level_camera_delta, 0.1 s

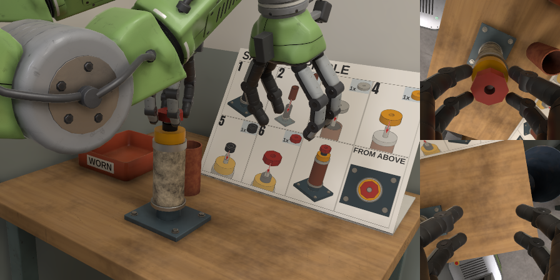R 122 171 613, 22 95 22, 71 0 -70, 60, tips 18 -38 147, 18 38 147, -18 38 147, -18 -38 147. L -56 208 739, -1 100 -1, 22 1 97, 40, tips 18 28 147, 18 -28 147, -18 -28 147, -18 28 147. Camera 1268, 2 32 95, 100 -5 0

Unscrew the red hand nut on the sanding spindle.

R500500500500500500501t500500500i500500500m500500500r500500500 L500500500500554500499i500500500m500500500r500500500
